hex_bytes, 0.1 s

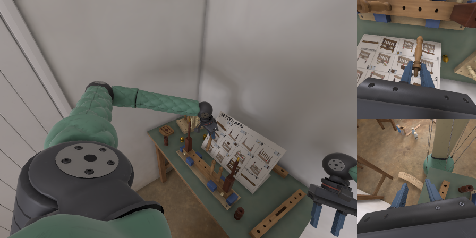R 481 586 165, -28 74 -61, -91 0 42, 46. L 199 629 641, 33 94 7, -44 9 90, 20. Base. Camera 834, 0 62 79, 100 1 0

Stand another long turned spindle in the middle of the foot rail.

80080080080080080095F8837237CB877784958FF3800800800
